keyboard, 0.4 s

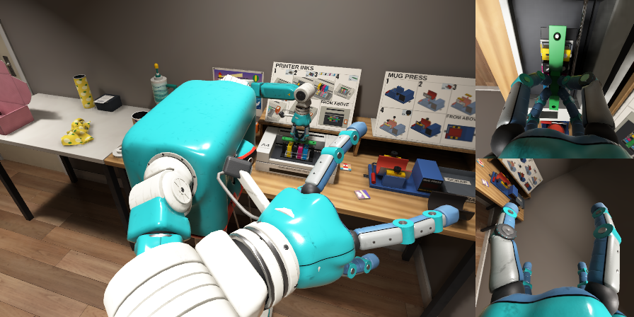R 127 209 216, 80 10 59, 57 -41 -71, 126, tips 0 -73 123, 72 0 123, 0 72 123, -72 0 123. L 271 683 1111, 2 100 -1, -49 1 87, 17, tips 0 14 119, 15 0 120, 0 -16 121, -15 0 120. Base. Camera 1665, -1 58 81, 100 1 0

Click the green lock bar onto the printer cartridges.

L> f7 x15
